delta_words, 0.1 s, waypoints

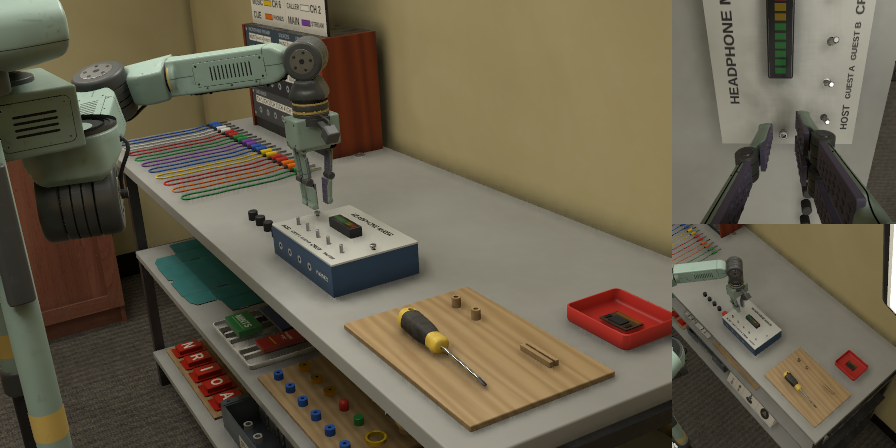R -70 474 1464, 0 100 0, -89 0 -46, 22. Base. Camera 576, -3 34 94, 100 8 0

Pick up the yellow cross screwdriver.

R right 8 up 9 near 22 tipaway 0 open 30 B500500500
